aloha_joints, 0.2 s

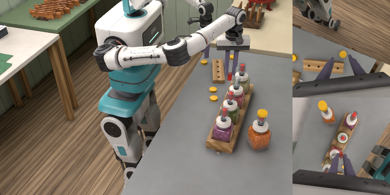R joints 105 5 -89 69 -77 97 -43, 491 13 237, -1 0 -100, -95 -32 1, 18. L joints 80 101 -91 134 84 -80 -116, 266 402 74, 0 0 -100, -51 86 0, 60. Torso joints 402. Base. Camera 744 -1269 1096, -37 71 -61, 91 41 -8
[1.388, 1.769, -1.588, 2.344, 1.460, -1.404, -2.018, 0.47, 1.825, 0.086, -1.559, 1.204, -1.336, 1.698, -0.757, 0.14, 0.402, 0.000, 0.000, 0.000]

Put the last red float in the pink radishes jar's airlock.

[1.409, 1.792, -1.678, 2.338, 1.412, -1.354, -2.074, 0.47, 1.837, -0.067, -1.559, 0.969, -1.345, 1.714, -0.838, 0.00, 0.402, 0.000, 0.000, 0.000]
